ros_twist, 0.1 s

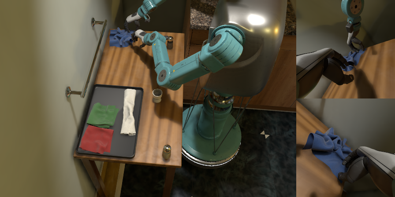R 639 -243 15, 3 1 -100, 98 18 3, 27, tips 15 26 124, 21 67 125, 4 69 125. L 538 -95 68, 33 -17 -93, -82 42 -38, 32, tips 15 -23 124, 21 -70 125, 4 -71 125. Base. Camera 83 983 1107, 20 -56 -81, -94 -34 0

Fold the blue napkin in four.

right_twist: {linear: {x: 0.000, y: 0.000, z: 0.000}, angular: {x: 0.00, y: 0.00, z: 0.00}}
right_gripper: {position: 0.009}
right_thumb: {thumb_x: 0.003, thumb_y: 0.027, thumb_z: -0.004}
right_index: {index_x: -0.005, index_y: -0.021, index_z: -0.005}
right_middle: {middle_x: 0.000, middle_y: -0.013, middle_z: -0.003}
left_twist: {linear: {x: 0.000, y: 0.000, z: 0.000}, angular: {x: 0.00, y: 0.00, z: 0.00}}
left_gripper: {position: 0.032}
left_thumb: {thumb_x: 0.000, thumb_y: 0.000, thumb_z: 0.000}
left_index: {index_x: 0.000, index_y: 0.000, index_z: 0.000}
left_middle: {middle_x: 0.000, middle_y: 0.000, middle_z: 0.000}
cmd_vel: {linear: {x: 0.000, y: 0.000}, angular: {z: 0.00}}
